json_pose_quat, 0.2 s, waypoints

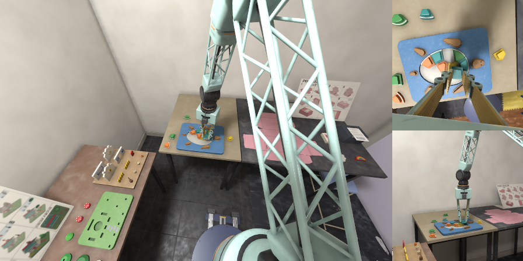R 667 232 833, 2 -1 -100, -29 -96 0, 32. Base. Camera 57 221 1582, 65 9 -76, 14 -99 0
{"arm": {"position": [0.667, 0.232, 0.833], "rotation": [0.003, 0.989, -0.144, 0.008], "gripper": 0.032}, "base": [0.000, 0.000, 0.000]}

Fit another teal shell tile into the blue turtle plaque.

{"arm": {"position": [0.642, 0.251, 0.828], "rotation": [0.001, 0.997, -0.079, -0.001], "gripper": 0.031}}
